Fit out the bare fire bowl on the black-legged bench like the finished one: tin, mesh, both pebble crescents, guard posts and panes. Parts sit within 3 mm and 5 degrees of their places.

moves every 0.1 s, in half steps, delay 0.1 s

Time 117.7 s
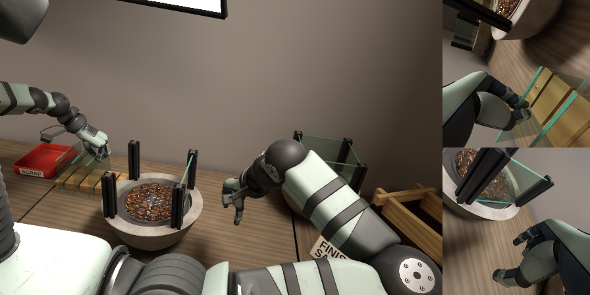C528 R516617392501600500460500592031t513510605i512569605m505536562r492534555e563577316 L416634461503597524401500511000t512470604i518458605m505458604r492467552e366564391

Li499510496m500507496
Lt503480492
hold
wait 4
L497474497
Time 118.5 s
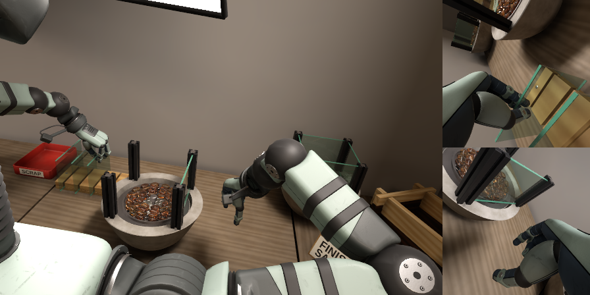C528 R516617392501600500460500592031t513510605i512569605m505536562r492534555e563577316 L416634462503597524401500511000t513468604i520457606m505457604r492469550e366564391

L498444496
L504418490
L511408478
L524404460
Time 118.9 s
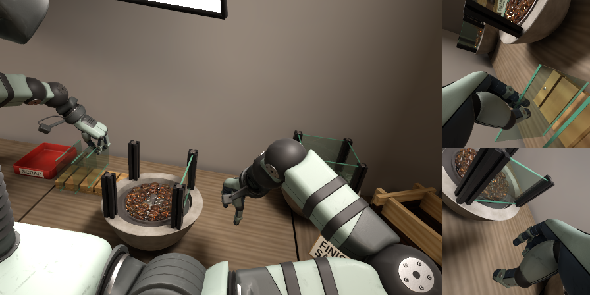C528 R516617392501600500460500592031t513510605i512569605m505536562r492534555e563577316 L416624461503597524401500511000t513468604i520457606m505457604r492469550e366559389

L534408442501500498500
L542416430500500497500e487452460
L546416426
L548418426500502497500
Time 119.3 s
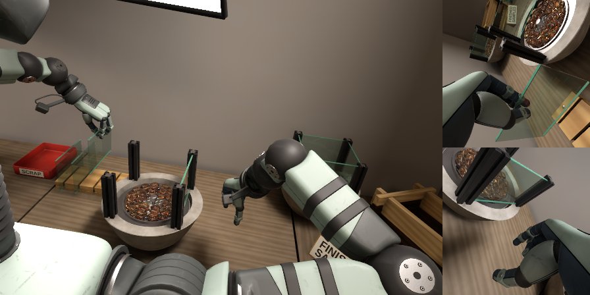C528 R516617392501600500460500592031t513510605i512569605m505536562r492534555e563577316 L423605451504597525401501511000t513468604i520457606m505457604r492469550e364547380

L547420427498502496500
L548418426498500496500
L547418424500500497500
L546418426500502497500
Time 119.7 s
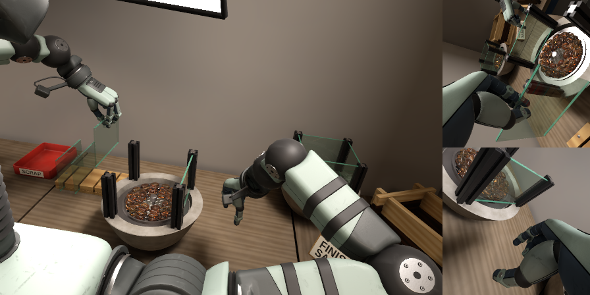C528 R516617392501600500460500592031t513510605i512569605m505536562r492534555e563577316 L434588435506597524401504512000t513468604i520457606m505457604r492469550e364538371

L547422427498502496500
L544442430
L538468438500502497500
L523498461
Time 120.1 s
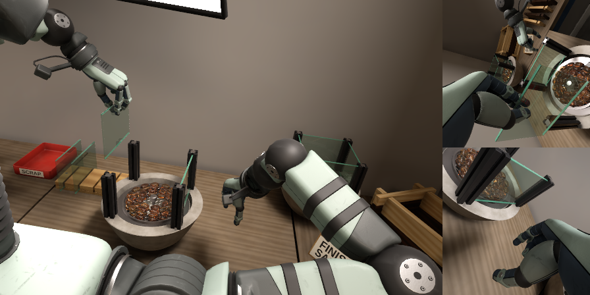C528 R516617392501600500460500592031t513510605i512569605m505536562r492534555e563577316 L445572420509597524401506513000t513468604i520457606m505457604r492469550e365532363

L507520485
L497524497
L496514499
L497504497
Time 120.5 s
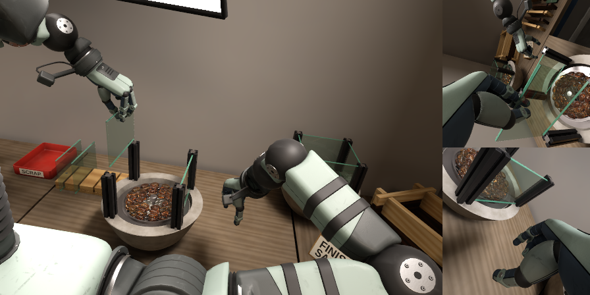C528 R516617392501600500460500592031t513510605i512569605m505536562r492534555e563577316 L448574415510597524401506513000t513468604i520457606m505457604r492469550e365531362

hold
hold
hold
L496502502497498500500
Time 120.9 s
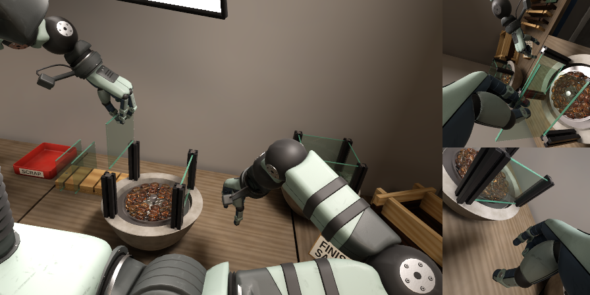C528 R516617392501600500460500592031t513510605i512569605m505536562r492534555e563577316 L448575415510597524401507513000t513468604i520457606m505457604r492469550e364532362

L497504503496496499500
L497502503496498499500
L497500500496498499500
L496500499
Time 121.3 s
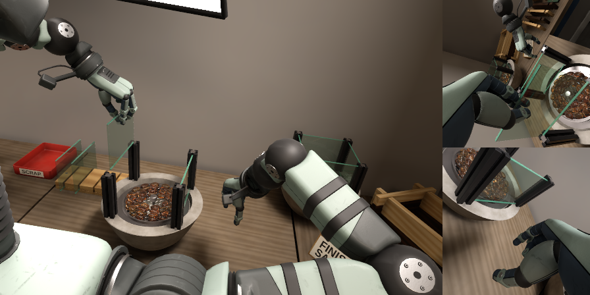C528 R516617392501600500460500592031t513510605i512569605m505536562r492534555e563577316 L448576416510597521401507512000t513468604i520457606m505457604r492469550e365532363

hold
hold
hold
L498498496500500503500
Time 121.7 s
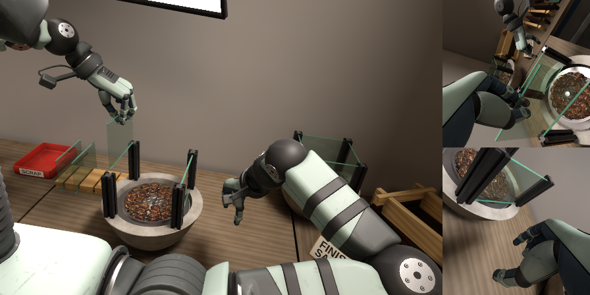C528 R516617392501600500460500592031t513510605i512569605m505536562r492534555e563577316 L448576416510597520401507511000t513468604i520457606m505457604r492469550e365532364

L498500496
L498504496
L497506497
L496506502
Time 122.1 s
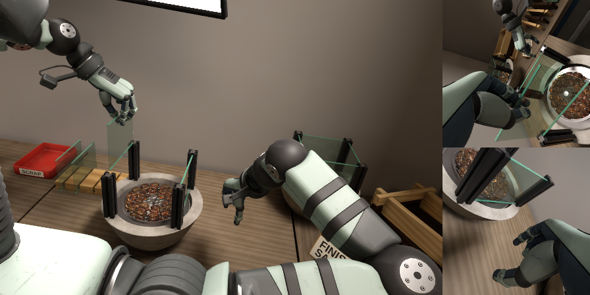C528 R516617392501600500460500592031t513510605i512569605m505536562r492534555e563577316 L448577416508598520401506511000t513468604i520457606m505457604r492469550e365532363

L498504506
L499506504
L498508499
L496510489506502500500
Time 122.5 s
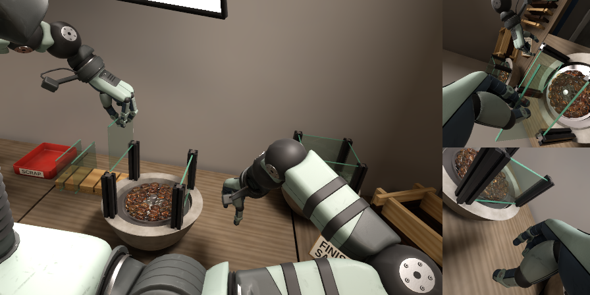C528 R516617392501600500460500592031t513510605i512569605m505536562r492534555e563577316 L448578417508598520401506511000t513468604i520457606m505457604r492469550e366532364

L495508485510502498500e486502498
L495504488
hold
hold
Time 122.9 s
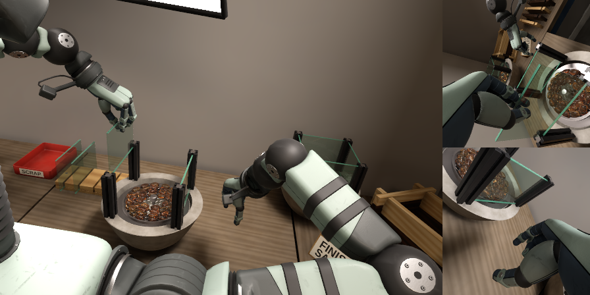C528 R516617392501600500460500592031t513510605i512569605m505536562r492534555e563577316 L448580415509597524401506512000t513468604i520457606m505457604r492469550e363533364

hold
hold
L498518496
L498540496
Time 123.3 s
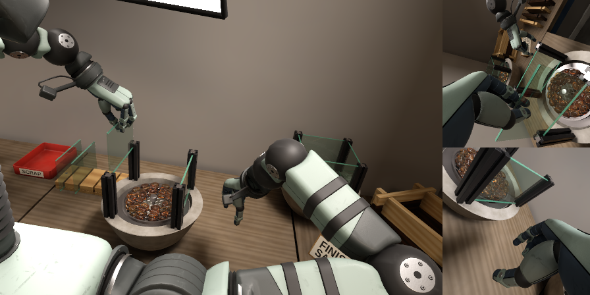C528 R516617392501600500460500592031t513510605i512569605m505536562r492534555e563577316 L448581415509597524401506512000t513468604i520457606m505457604r492469550e363533364

L498554499500498500500
L498560499
L498562499
L498560496
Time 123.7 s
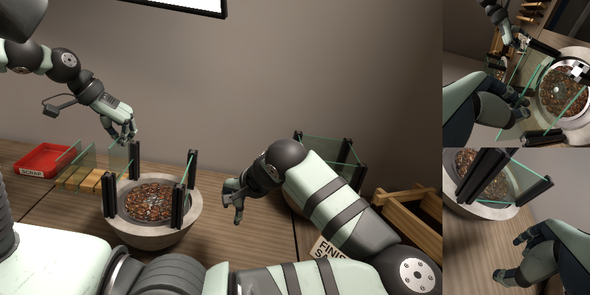C528 R516617392501600500460500592031t513510605i512569605m505536562r492534555e563577316 L448592415509597524401506511000t513468604i520457606m505457604r492469550e363535367

L498554496
L498544496
L498532499503500500500
L498522499
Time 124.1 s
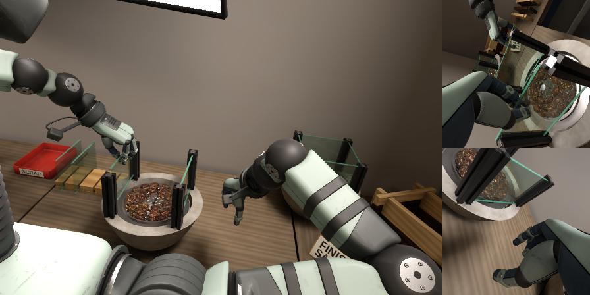C528 R516617392501600500460500592031t513510605i512569605m505536562r492534555e563577316 L448603415509597524401506511000t513468604i520457606m505457604r492469550e363538370

L497510497500500500500
hold
hold
hold
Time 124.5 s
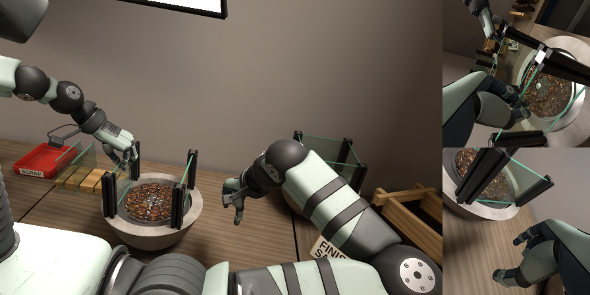C528 R516617392501600500460500592031t513510605i512569605m505536562r492534555e563577316 L448607415509597525401506511000t513468604i520457606m505457604r492469550e363538371

L498500499t501490497i499505498m500504498
Lt499500500i500501500m500501500
Lt500501500i500499500m500499500
hold
Lt500500499i500499500m500498499
Li500498500m500498500
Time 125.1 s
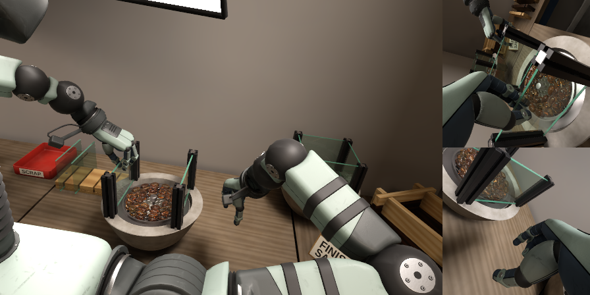C528 R516617392501600500460500592031t513510605i512569605m505536562r492534555e563577316 L448607415509597525401506511002t512471605i520456606m505455604r492469550e363538371

Lt500504499i499495500m500495500
Lt500509500i500489500m500491501r500499503
Lt501512500i500487500m500489501r500499504
Lt500508501i500489500m500491501
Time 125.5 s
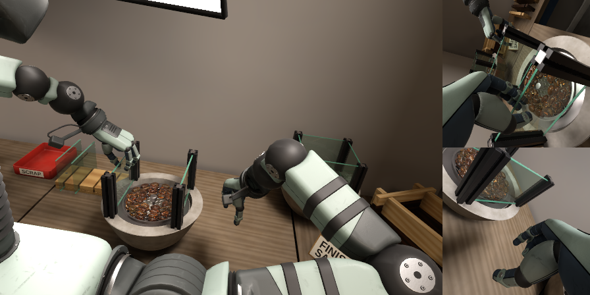C528 R516617392501600500460500592031t513510605i512569605m505536562r492534555e563577316 L448607415508597525401506511015t512476604i520449606m505449604r492468551e363538371

Lt500503500r500499503
Lm500497500r500499502
Lt500499500
Li500500499
L497484497
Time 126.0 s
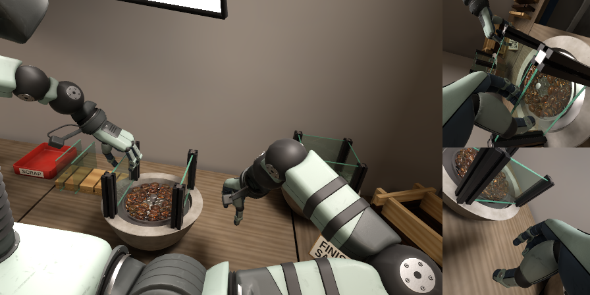C528 R516617392501600500460500592031t513510605i512569605m505536562r492534555e563577316 L448607415508597525401506511028t512481604i520440606m505441605r492467555e363538371

L497460497
L493444502500492497500
L487444509498476490500
L475462520499460483500
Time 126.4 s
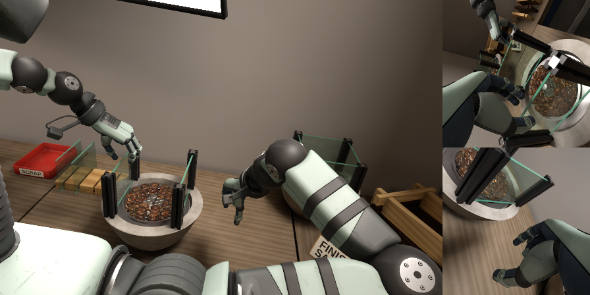C528 R516617392501600500460500592031t513510605i512569605m505536562r492534555e563577316 L448600416509596525401507509027t512481604i520441605m505441605r492467555e363536369

L465494528497448479500e457514492
L460516534495438475500
L461522535495436472500
L464522535497438473500
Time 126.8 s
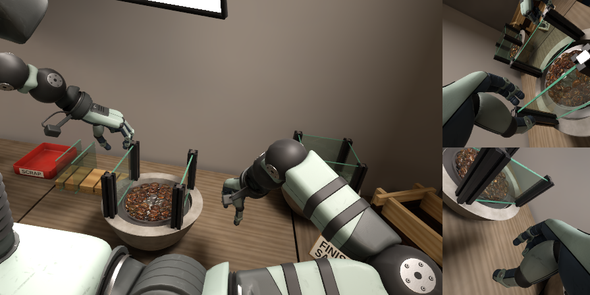C528 R516617392501600500460500592031t513510605i512569605m505536562r492534555e563577316 L442597421513596526406521472027t512481604i520441605m505441605r492467555e354538366

L464522532497438473500
L464522532495436475500
L464520532495436475500
L466522534497436476500
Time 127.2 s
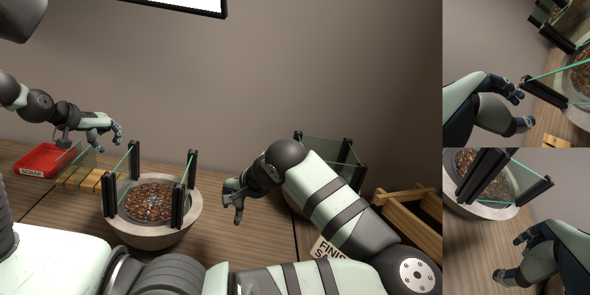C528 R516617392501600500460500592031t513510605i512569605m505536562r492534555e563577316 L435602429519594530434535433027t512481604i520441605m505441605r492467555e352540366

L466522534497436473500
L464520535497436473500
L464520532497438473500e563492522
L464520532497436473500e570498526
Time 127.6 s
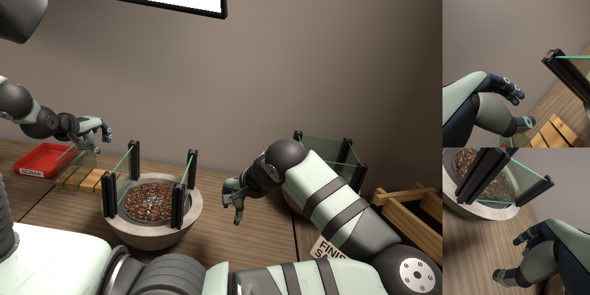C528 R516617392501600500460500592031t513510605i512569605m505536562r492534555e563577316 L427607437520591536479540411027t512481604i520441605m505441605r492467555e361537368

L466522534497436473500
L466522534497436473500
L466520534495436472500
L463520534495434472500
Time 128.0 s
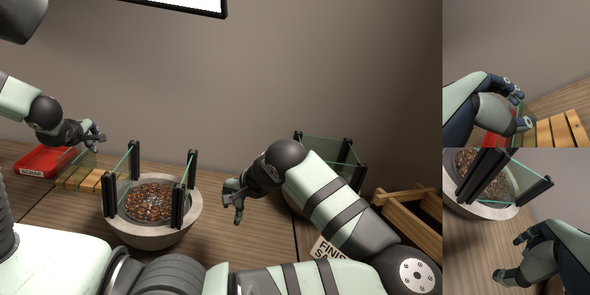C528 R516617392501600500460500592031t513510605i512569605m505536562r492534555e563577316 L420612445518589542529536411027t512481604i520441605m505441605r492467555e375537374

L463522534495434475500
L464522532495436475500e561524524
L466522534497438473500e557526520
L466522534497436473500e558528518
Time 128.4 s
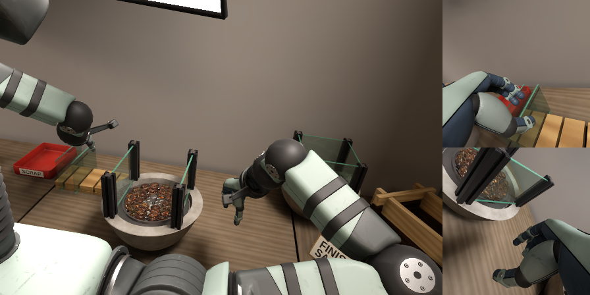C528 R516617392501600500460500592031t513510605i512569605m505536562r492534555e563577316 L413617453513588547573523435027t512481604i520441605m505441605r492467555e388542379

L466522534497436473500e562532517
L468518531497442476500e555534516
L472516526497452479500e542538518
L481510516497468485500e527530515
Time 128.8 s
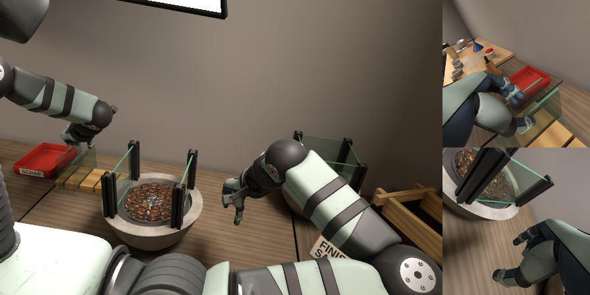C528 R516617392501600500460500592031t513510605i512569605m505536562r492534555e563577316 L406622460507587549597506475027t512481604i520441605m505441605r492467555e400548383

L490502505498486493500
hold
L497498497
hold
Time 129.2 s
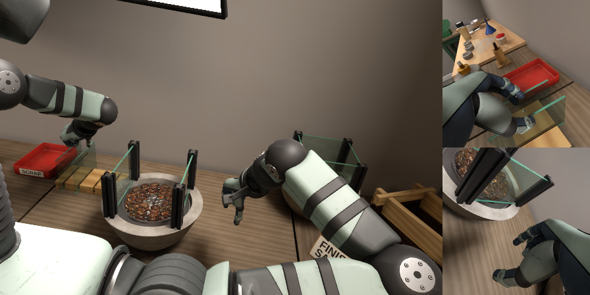C528 R516617392501600500460500592031t513510605i512569605m505536562r492534555e563577316 L403623463506587549599499489027t512481604i520441605m505441605r492467555e403551384

L498508499t500497500i500502500m500503500
L498522499502500501500t500495500i500504500m500505500
L498532499
L498538499t500496500i500504500m500505500
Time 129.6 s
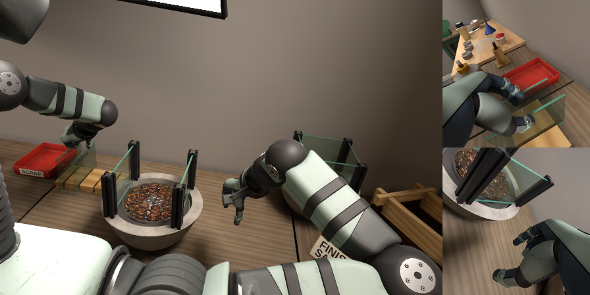C528 R516617392501600500460500592031t513510605i512569605m505536562r492534555e563577316 L403625463506587549599500489023t513478604i520442605m505443605r492467555e403553385

L498536499t500496500i500504500m500505500
L497532497t500496500m500505500
L497520497t500496500i500504500m500505500
Lt500496500i500504500m500505500
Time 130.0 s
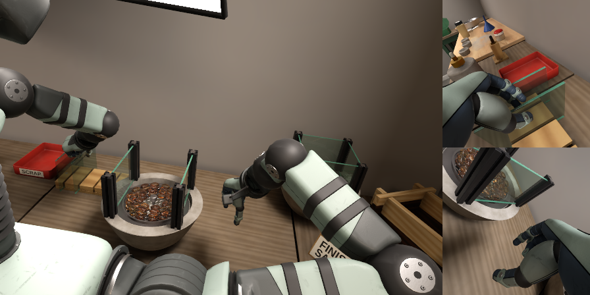C528 R516617392501600500460500592031t513510605i512569605m505536562r492534555e563577316 L403633463505587549599500489013t513474604i520447605m505449605r492467555e404557387

Lt500496500i500504500m500505500
Lt500496500i500504500m500505500
Lt500501500i500504500m500505500
Lt500501500i500504500
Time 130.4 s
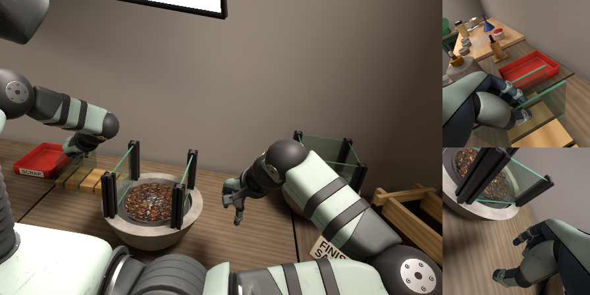C528 R516617392501600500460500592031t513510605i512569605m505536562r492534555e563577316 L403633463505587549599500489005t513470605i520451605m505455605r492467554e404557387

Li500504500m500500499
Li500504500
Lt500491497i499502499m500504498
Lt501483494i499505497m499509496r500499499
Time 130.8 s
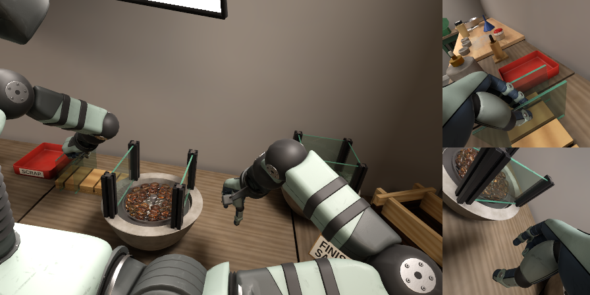C528 R516617392501600500460500592031t513510605i512569605m505536562r492534555e563577316 L403633463505587549599500489003t513472605i520456605m505456605r492467554e404557387

Lt502477491i498507496m499511495r500500498
Lr500500498
Lt502479491r500500498
Lm499508496r499503498
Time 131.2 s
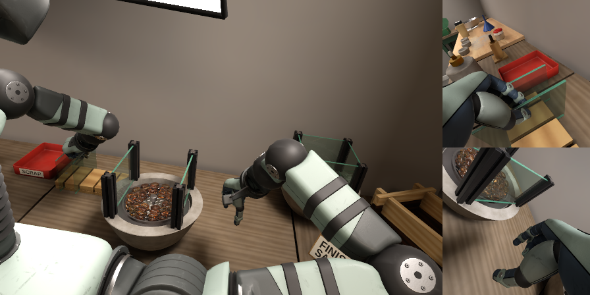C528 R516617392501600500460500592031t513510605i512569605m505536562r492534555e563577316 L403633463505587549599500489000t513469604i519458604m505458605r492466552e403557387

Lt502480492
Lt502481492r498504499
L500504497r499503498
Lm501509495r500502498
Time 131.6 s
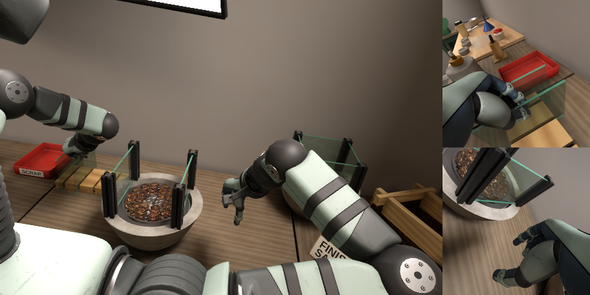C528 R516617392501600500460500592031t513510605i512569605m505536562r492534555e563577316 L403633463505587549599500489000t513469604i519457604m504457605r491469550e403557387

Lm501508496r501499498
hold
hold
Lr501499502
hold
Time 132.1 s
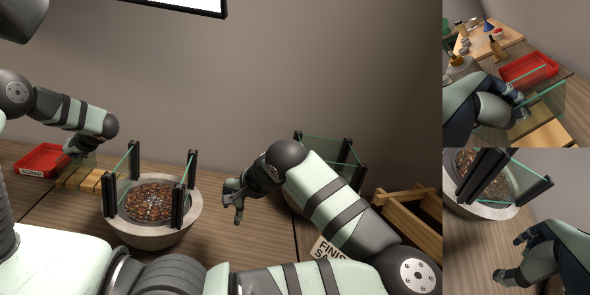C528 R516617392501600500460500592031t513510605i512569605m505536562r492534555e563577316 L403633463505587549599500489000t513468604i519457604m506457605r492469548e404557387

hold
L498478499m499506497r500499501
L498452499r499499501
L500424497501504498500
L507410492500506500500
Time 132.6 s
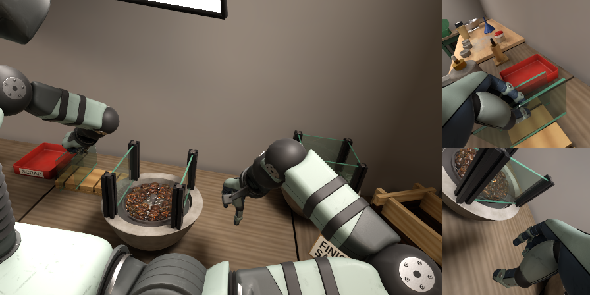C528 R516617392501600500460500592031t513510605i512569605m505536562r492534555e563577316 L404627463505587549599500489000t513468604i519457604m506457606r492468550e403555386

L519404490500512500500
L532408491500522500500
L548414491502532501500
L562420490502540501500
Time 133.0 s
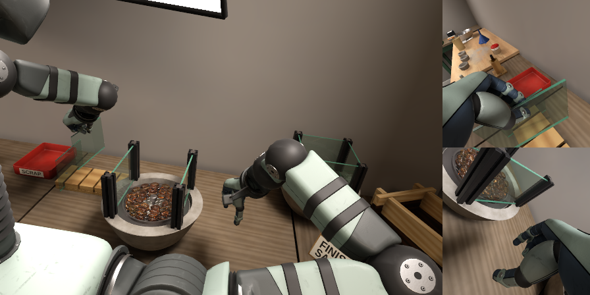C528 R516617392501600500460500592031t513510605i512569605m505536562r492534555e563577316 L409608462512587548597500476000t513468604i519456604m506456606r491468550e402545379

L576430486503550500500
L587436482503558500500
L588440478502560501500
L587442472500560500500
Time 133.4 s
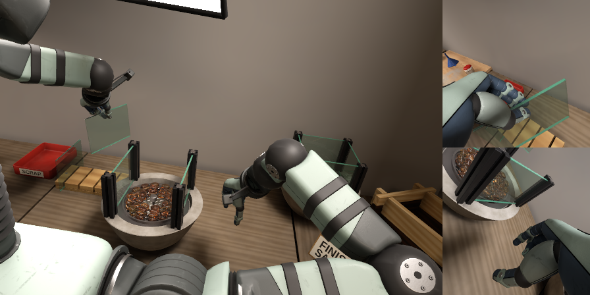C528 R516617392501600500460500592031t513510605i512569605m505536562r492534555e563577316 L427594459528586542581501442000t513468604i519456604m506456606r491468550e400536370

L584442467501560498500
L585442460501562498500
L580440453502560501500
L577440445502560501500
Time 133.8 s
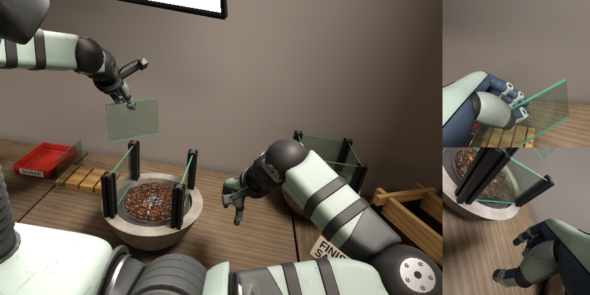C528 R516617392501600500460500592031t513510605i512569605m505536562r492534555e563577316 L444583453543586528553502415000t513468604i519456604m506456606r491468550e395530364

L575440441501560498500
L572448441501560498500
L563472449500552500500
L551496457500542500500
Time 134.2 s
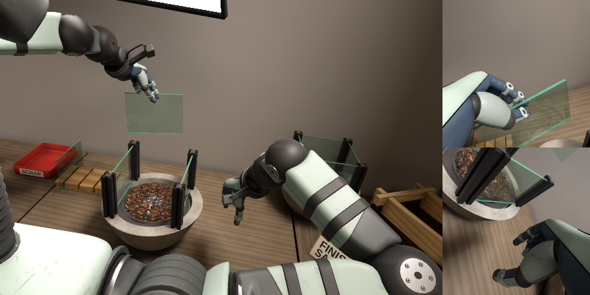C528 R516617392501600500460500592031t513510605i512569605m505536562r492534555e563577316 L463570439551586506506503400000t513468604i519456605m506456606r491468550e390527360

L529518475500524500500
L509524489501510498500
L498522496
L494512498
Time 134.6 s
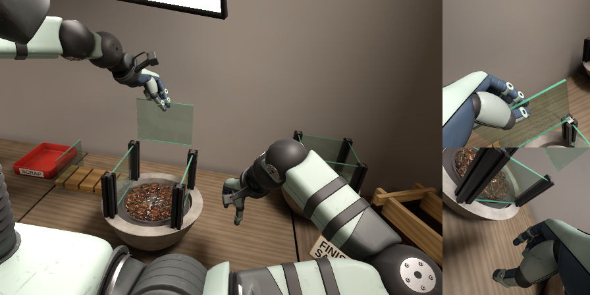C528 R516617392501600500460500592031t513510605i512569605m505536562r492534555e563577316 L469573434551586499491504400000t513468604i519456605m506456606r491468550e388528362

L496506499
hold
hold
hold
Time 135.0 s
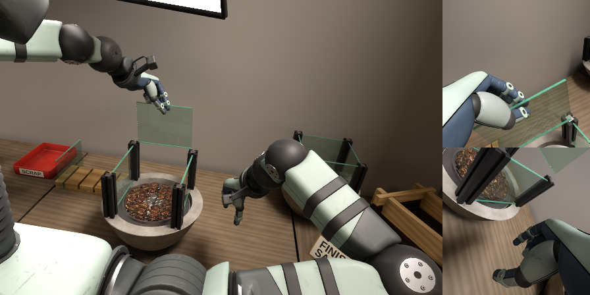C528 R516617392501600500460500592031t513510605i512569605m505536562r492534555e563577316 L469575434552586499491504401000t513468604i519456605m506456606r491468550e388529363

L494498495503498500500
L492498493507496501500
L494498495508496499500
L495500496506498500500
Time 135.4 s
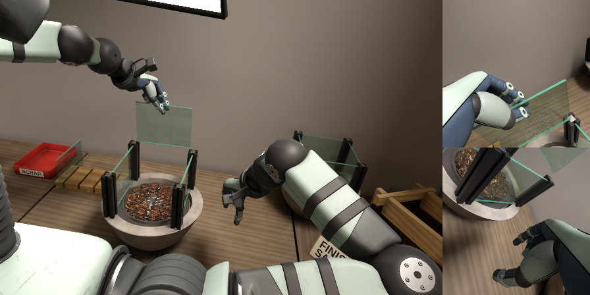C528 R516617392501600500460500592031t513510605i512569605m505536562r492534555e563577316 L468575434551586501492506400000t513468604i519456605m506456606r491468550e388528362

L497498497503498500500
hold
L497498497
hold
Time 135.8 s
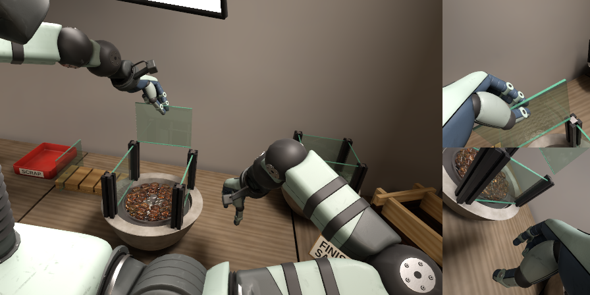C528 R516617392501600500460500592031t513510605i512569605m505536562r492534555e563577316 L468575434551586504494509401000t513468604i519456605m506456606r491468550e388528361

hold
L495500496503500500500
hold
L497504497
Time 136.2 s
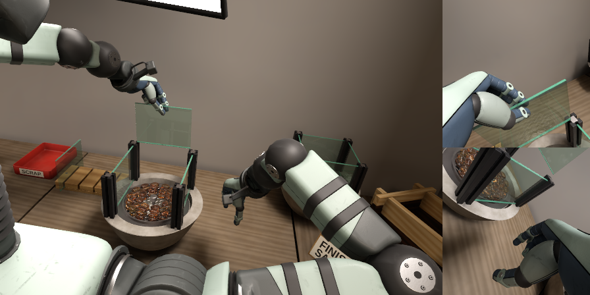C528 R516617392501600500460500592031t513510605i512569605m505536562r492534555e563577316 L468576434551586505494510401000t513468604i519456605m506456606r491468550e388528361

L497506497
L493508499
L490504499
L491506498
